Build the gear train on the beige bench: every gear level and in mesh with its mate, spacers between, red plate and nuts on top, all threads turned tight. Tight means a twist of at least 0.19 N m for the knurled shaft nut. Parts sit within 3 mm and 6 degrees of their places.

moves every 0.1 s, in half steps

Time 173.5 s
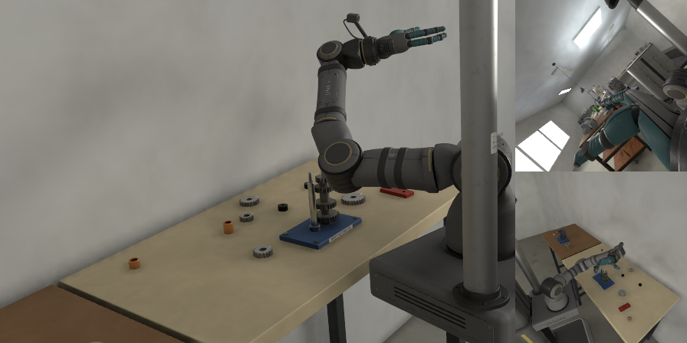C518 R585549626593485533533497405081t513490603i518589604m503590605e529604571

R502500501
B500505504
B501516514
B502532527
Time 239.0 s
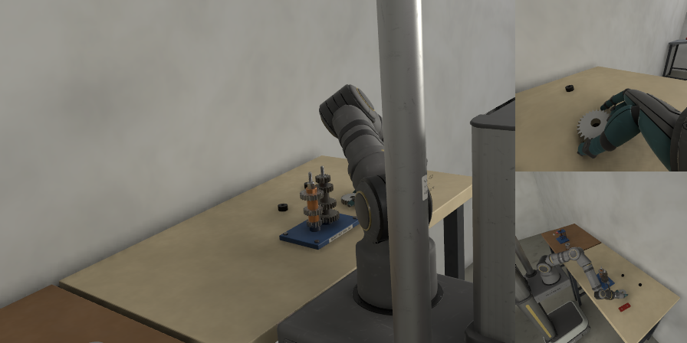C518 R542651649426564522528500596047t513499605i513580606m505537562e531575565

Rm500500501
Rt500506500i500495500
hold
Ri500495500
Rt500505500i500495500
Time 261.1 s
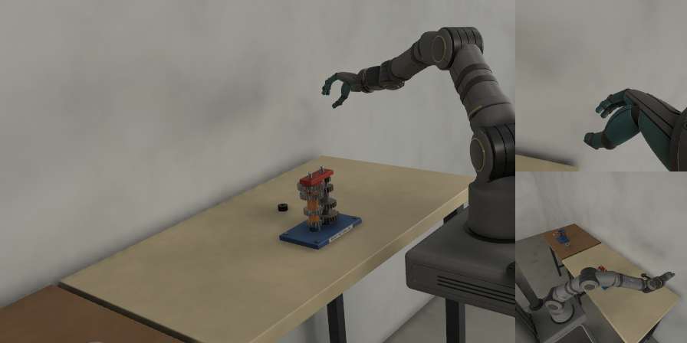C518 R536601714448576539468441574039t513515604i520566606m505566605e596558607

R430566494483548466500
R428588463470542459500
R427598430460532456500
R430600408454522455500
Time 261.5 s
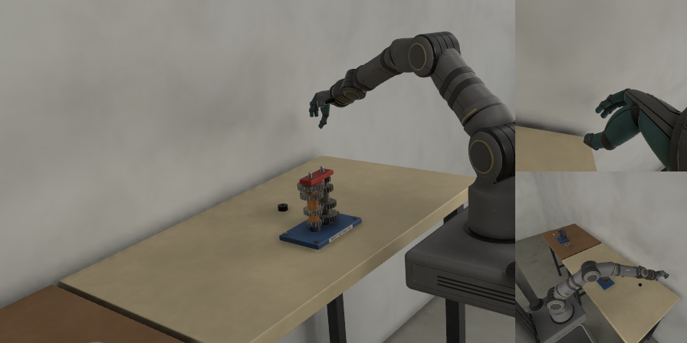C518 R526615708475590534475460588039t513514604i520565606m505566605e583559605

R438596391450512459500
R443594383449502461500
R453594390453496469500
R463592404461494475500
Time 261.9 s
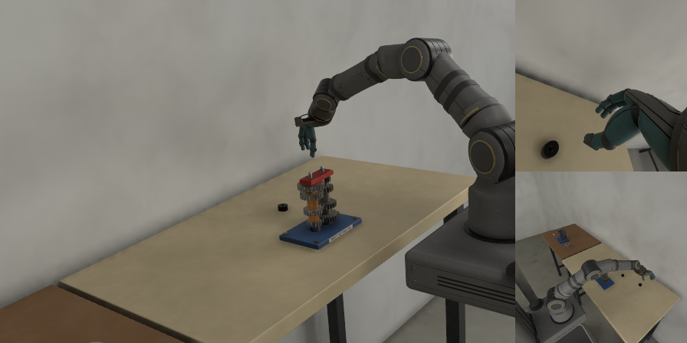C518 R517631689495599509472490595039t513514604i520565606m505566605e579561605

R478578435474496484500
R488556465486498492500
R497532488
hold
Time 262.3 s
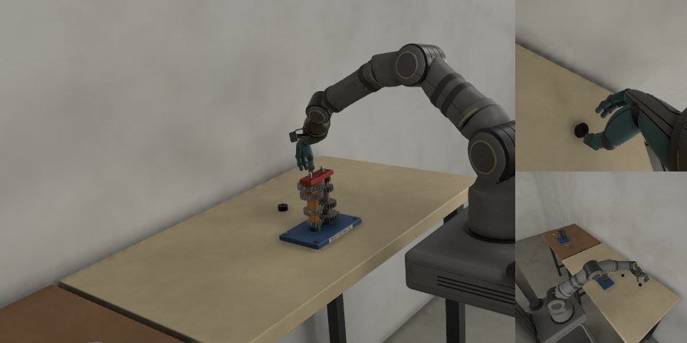C518 R515640683500600500470500596039t513514604i520565606m505566605e576564606

hold
hold
R502500501
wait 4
R502498501
hold
hold
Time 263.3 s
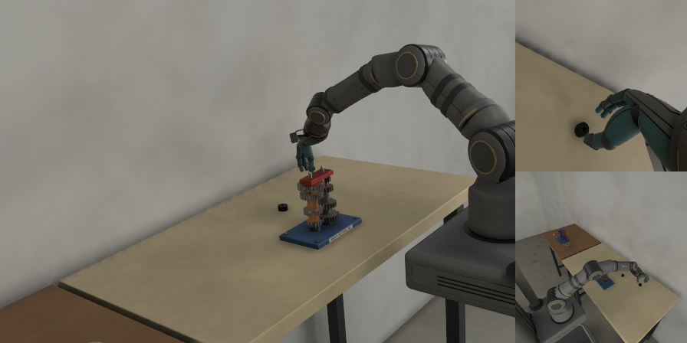C518 R515641683500600500470500596039t513514604i520565606m505566605e576564606

R501514498t500501500i500499500
R501528498t500506500i500497500m500498500
R502544497t500502500i500498500
R501548498t500504500i500497500m500498500
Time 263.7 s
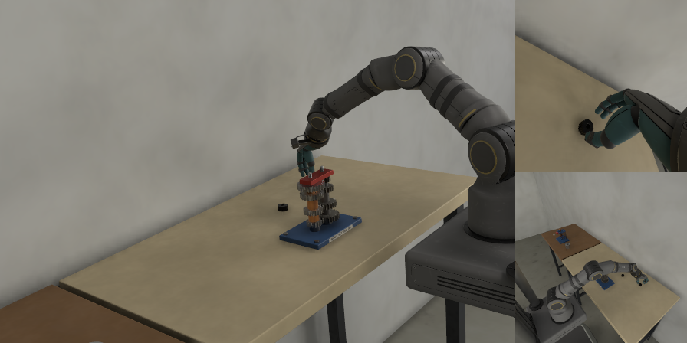C518 R516645683500600500470500596034t513517604i520563606m505564605e575565606

R500542497t500499500i500499500
R500528500
R500514500t500498500i500501500
hold
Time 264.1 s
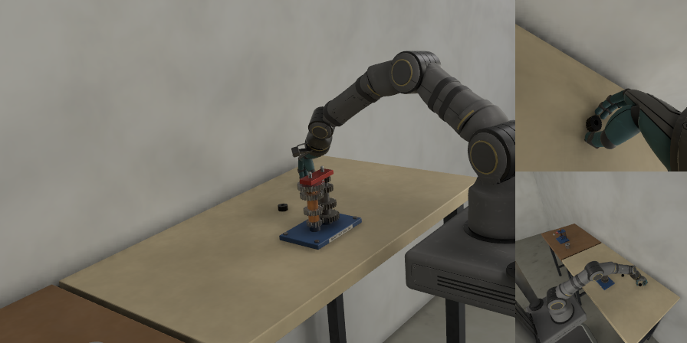C518 R516650683500600500470500596034t513516604i520563606m505563605e574568607

hold
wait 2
Rt500505500i500494500m500496500
hold
Rt500505500i500494500m500496500
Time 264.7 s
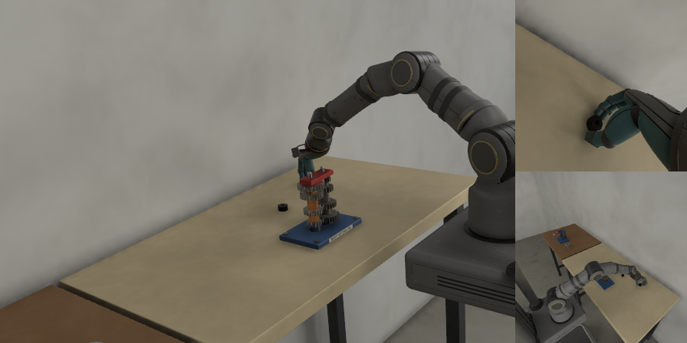C518 R516650683500600500470500596029t513519605i520559606m505561605e573568607

Rt500504500i500494500m500496500
Rt500504500i500494500m500496500
Rt500504500i500494500m500496500
Rt500499500i500499499m500496500
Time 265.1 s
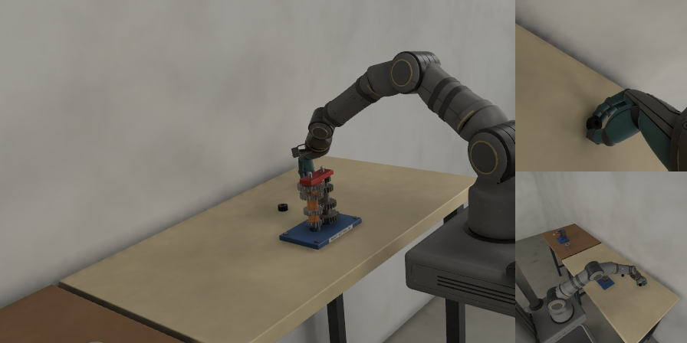C518 R516650683500600500470500596021t512521605i520554606m505556605e573568607

Ri500500499m500496500
Rm500496500
Rm500496500
Rt500503500m501500500
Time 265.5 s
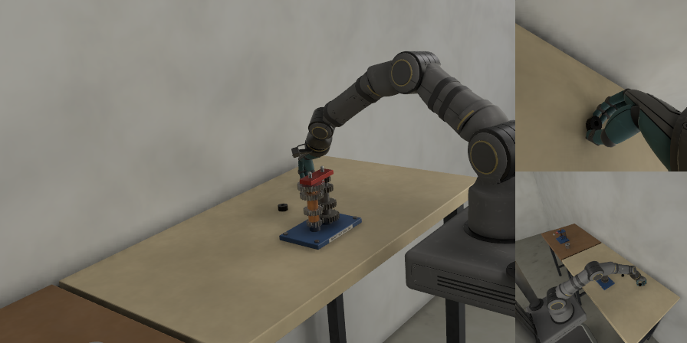C518 R516650683500600500470500596021t512520605i520554605m505552605e573568607

Rt501509498i499497499m500499499
Rt501511498i499496499m500498499
Rm500496498
Rt500510498i499495499m500495498
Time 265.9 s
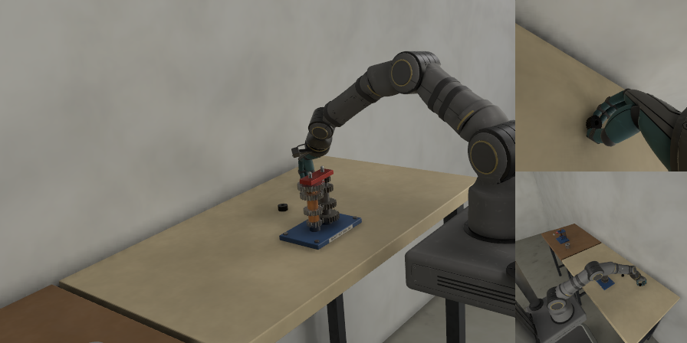C518 R516650683500600500470500596019t513522604i520554605m505553605e573568607

Rt500511497i499494498
R500494500
R500484500498498499500m499495498
R499462492498482499500t501512497m499494498
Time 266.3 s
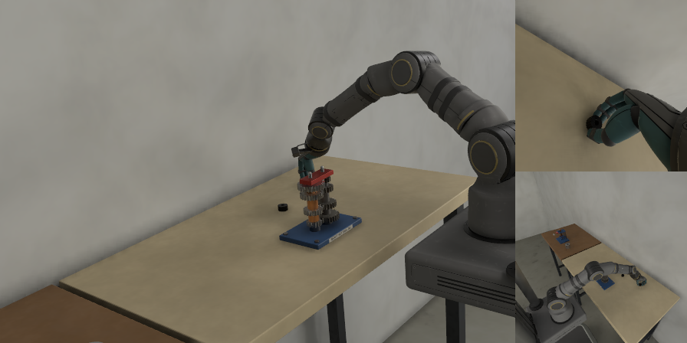C518 R516650683500600500470500595018t512523604i520554605m505553605e574567607

R497432480498456499500i500494499
R496408468500430500500
R495400459500412500500t502513496i499493498
R492398453500400500500t502515495i498492497m500494497
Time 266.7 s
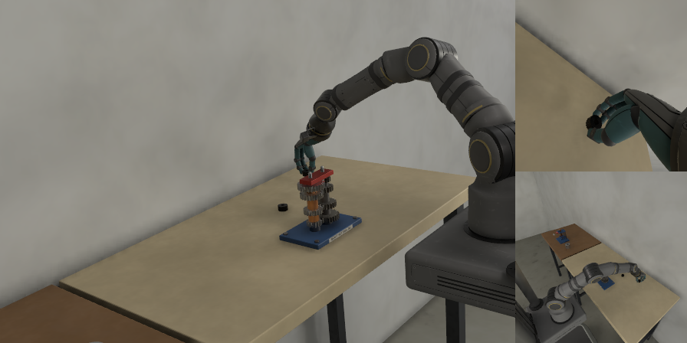C518 R515638678501600500443501582017t512523604i521554605m505552605e584562608

R491400447500392500500i498491497e602518536
R493402441499386502500
R494404437499382502500
R497408432498378503500
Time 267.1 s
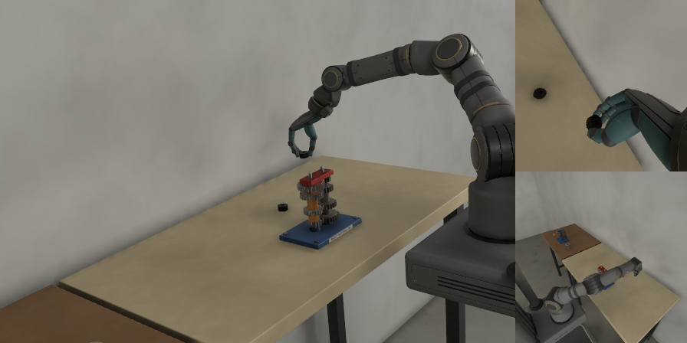C518 R513622669502600500406502534017t512523604i520554605m505552604e598565613

R496416426498378503500
R499424423498378503500
R498432420499378502500
R499440416497378500500
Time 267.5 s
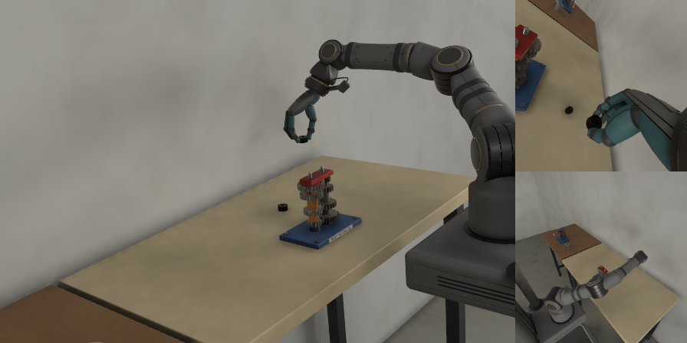C518 R513609657500600501405501468017t512524604i520554605m505552604e595571616

R502448411498378499500
R506458406498378499500
R508468403498378499500
R510478407498388499500
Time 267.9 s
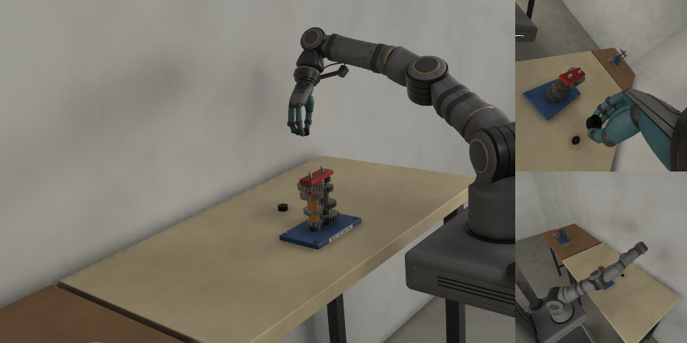C518 R514602643499600501446501416017t512524604i520554605m505552604e580575614

R511488417498404499500
R512496428500420497500e472470470
R518508424500418497500e490448466
R524520409498408499500e502434462
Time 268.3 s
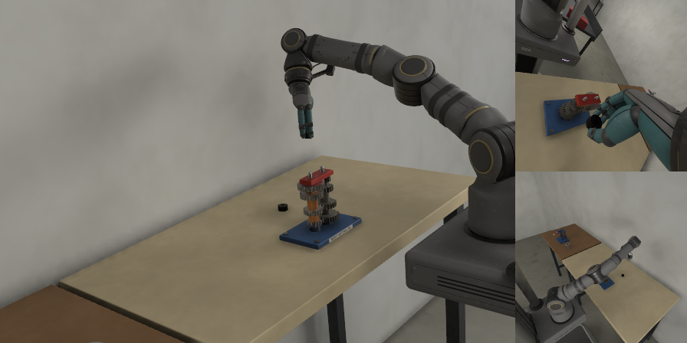C518 R515601630500600502495502400017t512524604i520554605m505552604e574571609

R529536401498400499500
R532550400498404499500
R527548421498426499500
R517540448498454499500t501514496
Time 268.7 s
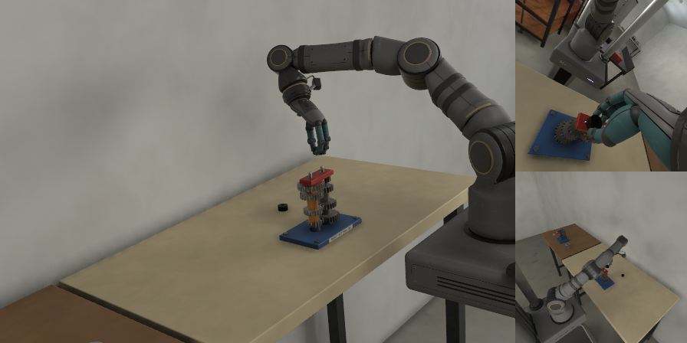C518 R520608614500600501546501411017t512524604i520554605m505552604e576562604

R510524475498478499500
R503512492
hold
hold
